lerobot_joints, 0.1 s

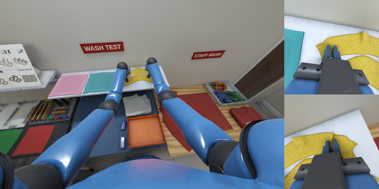R joints -6 55 46 -10 -64 16, 848 -165 1180, 61 -9 -78, -15 -99 0, 13. L joints -13 51 53 -9 -65 14, 829 69 1180, 65 -1 -76, -1 -100 0, 11. Torso joints 842. Base. Head -6 52. Camera 103 -8 1761, 61 -7 -79, -11 -99 0
{"right_j1.pos": -6.4, "right_j2.pos": 55.1, "right_j3.pos": 46.2, "right_j4.pos": -10.3, "right_j5.pos": -64.4, "right_j6.pos": 16.5, "right_grip.pos": 14, "left_j1.pos": -13.5, "left_j2.pos": 51.3, "left_j3.pos": 52.9, "left_j4.pos": -9.1, "left_j5.pos": -64.9, "left_j6.pos": 13.9, "left_grip.pos": 11, "t1.pos": 842.2, "forward.pos": 0.0, "left.pos": 0.0, "turn_left.pos": 0.0, "pan.pos": -6.1, "tilt.pos": 51.9}

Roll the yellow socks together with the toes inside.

{"right_j1.pos": -6.5, "right_j2.pos": 55.6, "right_j3.pos": 44.8, "right_j4.pos": -10.3, "right_j5.pos": -63.8, "right_j6.pos": 16.7, "right_grip.pos": 11, "left_j1.pos": -13.5, "left_j2.pos": 51.7, "left_j3.pos": 51.9, "left_j4.pos": -9.1, "left_j5.pos": -64.6, "left_j6.pos": 14.0, "left_grip.pos": 9, "t1.pos": 841.8, "forward.pos": 0.2, "left.pos": 0.0, "turn_left.pos": 0.0, "pan.pos": -6.0, "tilt.pos": 52.0}
